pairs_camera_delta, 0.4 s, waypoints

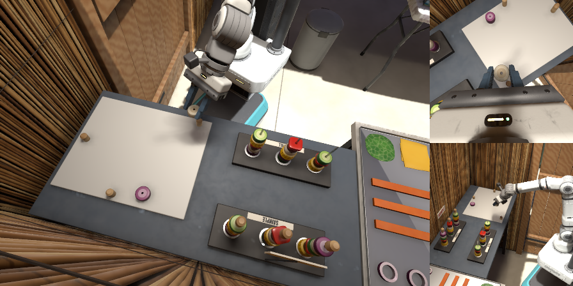R -58 -90 611, -42 71 56, -73 -63 25, 34. Camera 665, 6 -45 -89

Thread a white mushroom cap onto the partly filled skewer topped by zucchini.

position x=+100 y=+15 z=-32 rotation rx=+0.5 ry=-3.3 rz=-7.2 grip=-2
